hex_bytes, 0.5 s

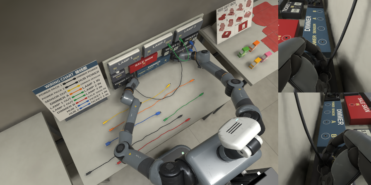R 285 1233 891, -44 63 64, -89 -23 -40, 0, tips 15 33 109, 25 54 109, 6 45 63, -14 43 56. L -62 1234 676, -37 64 67, -76 21 -62, 0, tips 15 -35 109, 25 -55 110, 6 -45 63, -14 -43 56. Base. Camera 1279, 0 90 43, 100 0 0

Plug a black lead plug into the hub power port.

7F98117FD800800800FFF80980D8008008008008008008008008008007F180E802800800800FFF80A7D27C87F382E7C980080080080080080F800800800
